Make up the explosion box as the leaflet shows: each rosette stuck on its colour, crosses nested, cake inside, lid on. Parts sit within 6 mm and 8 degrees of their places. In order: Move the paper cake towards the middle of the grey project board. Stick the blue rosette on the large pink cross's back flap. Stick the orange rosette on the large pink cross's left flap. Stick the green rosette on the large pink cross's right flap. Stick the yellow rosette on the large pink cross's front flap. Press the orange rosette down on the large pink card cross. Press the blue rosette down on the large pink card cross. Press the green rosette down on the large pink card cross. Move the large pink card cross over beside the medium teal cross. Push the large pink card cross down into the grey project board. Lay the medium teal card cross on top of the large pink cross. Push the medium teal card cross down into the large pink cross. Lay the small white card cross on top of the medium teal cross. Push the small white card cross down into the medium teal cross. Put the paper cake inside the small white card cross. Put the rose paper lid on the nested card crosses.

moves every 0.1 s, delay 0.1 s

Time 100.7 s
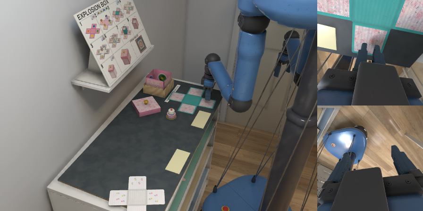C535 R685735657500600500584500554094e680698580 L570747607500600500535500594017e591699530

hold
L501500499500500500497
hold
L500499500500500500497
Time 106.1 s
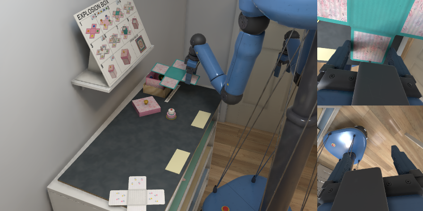C535 R685735657500600500584500554094e680698580 L540720618493599513539491591087e580696551

L466506526494502497500
L475505519495501497500
L484503512496500498500
L492501506498500499500
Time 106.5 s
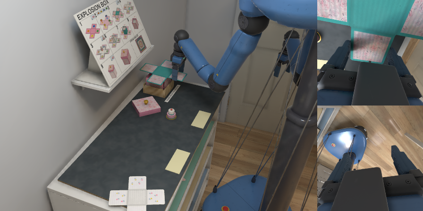C535 R685735657500600500584500554094e680698580 L527723628497600505541497591087e571692563

hold
hold
hold
L496504503499500499500
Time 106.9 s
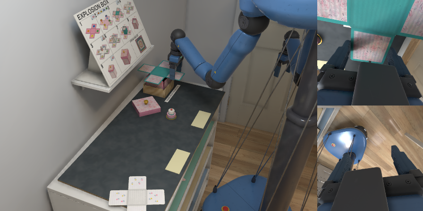C535 R685735657500600500584500554094e680698580 L525723629498600503541498591087e569691565

L493508507498500499500
L493511507498500499500
L496512504499500499507
L498507501
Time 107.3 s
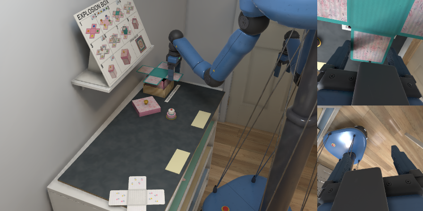C535 R685735657500600500584500554094e680698580 L523727632500600500541500591087e567689568

hold
hold
L501500500
hold
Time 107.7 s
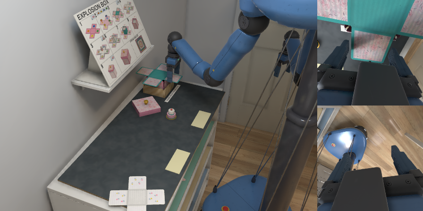C535 R685735657500600500584500554094e680698580 L523728632500600500541500591094e567689568

hold
hold
L499492500
L497486501500500500483
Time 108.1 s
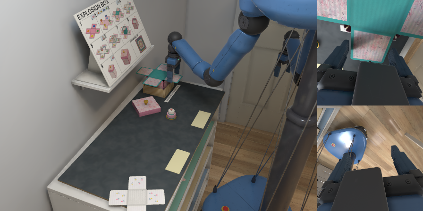C535 R685735657500600500584500554094e680698580 L523728632500600500541500591094e567689568

L488488505
L478495509499500500460
L469499514499500500460
L465501516500500500462
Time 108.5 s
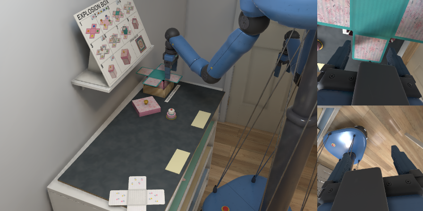C535 R685735657500600500584500554094e680698580 L516724635500600500541500591071e560684574

L471500513
L480500508
L491499504
L498499500
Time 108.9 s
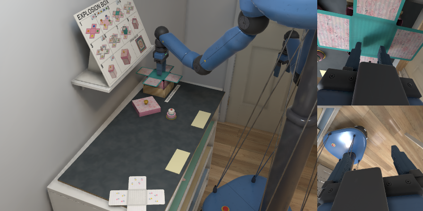C535 R685735657500600500584500554094e680698580 L504724640500600500541500591040e554678579

L500499500
hold
L500501500
L500505500
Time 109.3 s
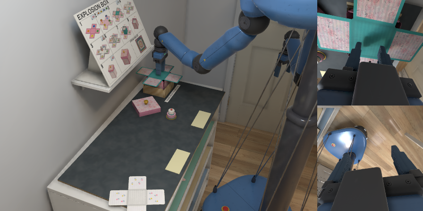C535 R685735657500600500584500554094e680698580 L504724640500600500541500591040e554678579

L499509500
L500510500
L500510500
L500510500
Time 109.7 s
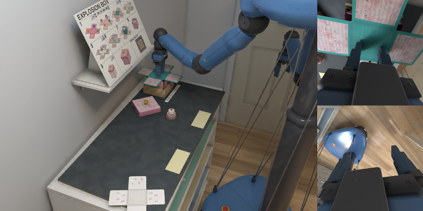C535 R685735657500600500584500554094e680698580 L504728640500600500541500591040e554679579

L500510500
L500514499500500500500
L500518499
L499520499
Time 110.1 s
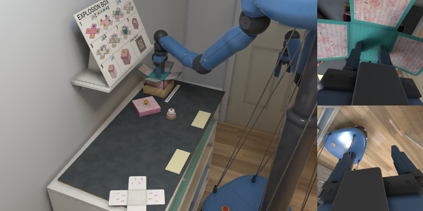C535 R686735657500600500584500554094e680698580 L504731640499600500541500591040e554679578

L499518499
L500516499
L501516499
L501517500
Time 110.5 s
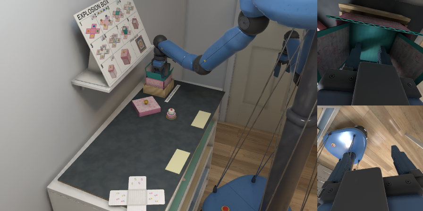C535 R685735657500600500584500554094e680698580 L504738640500600500541500591040e555679578

L500520500
L500521500
L499520500
L499517500
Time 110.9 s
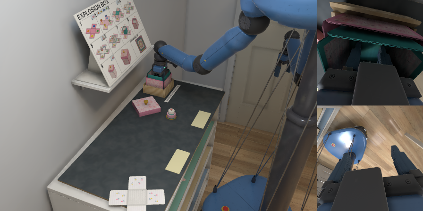C535 R685735657500600500584500554094e680698580 L504747640500600500541500591040e554678579

L500514500
L500511500
L500508500
L500504500
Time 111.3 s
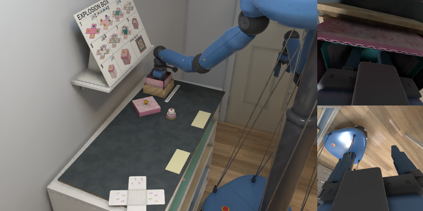C535 R685735657500600500584500554094e680698580 L504753640500600500541500591040e553677580

L500503500
hold
hold
L500497500
L500490500
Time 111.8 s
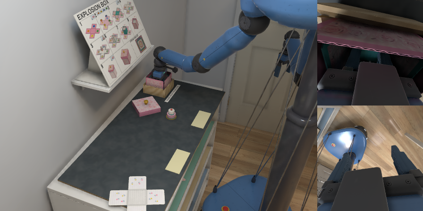C535 R685735657500600500584500554094e680698580 L504753640500600500541500591040e553678579

L500478500
L501468500
L501463500
L501463499
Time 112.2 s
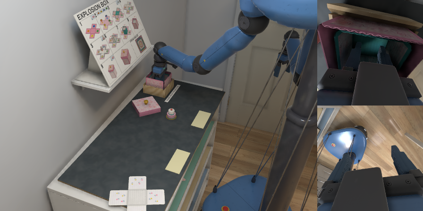C535 R685735657500600500584500554094e680698580 L504742640500600500541500591040e555679578

L500463499
L500465499
L503474493500497500500
L508485484500494500507
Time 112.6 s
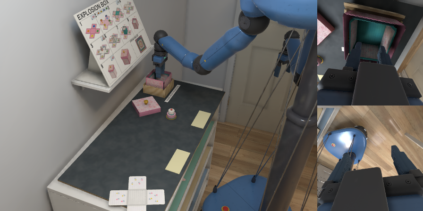C535 R685735657500600500584500554094e680698580 L504728640500600500541500591040e555679578

L514493470500490500500
L516498459500486500511
L512502450501483500500
L505505446501481501510
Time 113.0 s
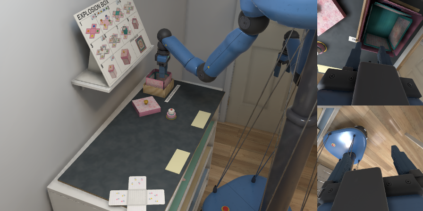C535 R685735657500600500584500554094e680698580 L510724625499600501524499597051e562689565

L499507445501481501500
L493508446501482500500
L490509446500482500500
L490509446499482500505
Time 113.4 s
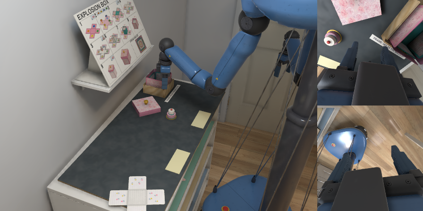C535 R685735657500600500584500554094e680698580 L508727601498600503495497600054e569695550

L490508446499482499500
L489508446499482499503
L489508446499482499500
L489508446499482498500
